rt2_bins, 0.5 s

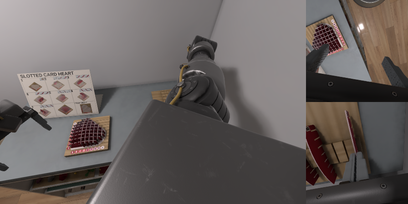R 141 -889 84, 0 0 -100, 56 -83 0, 1. L 454 -56 394, 0 0 -100, 0 100 0, 110. Base. Head -66 49. Camera 82 -72 730, 27 -60 -75, -91 -41 0

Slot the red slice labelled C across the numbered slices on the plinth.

0 136 134 151 128 128 128 255 128 128 128 128 128 128 0 128 128 128 128 128
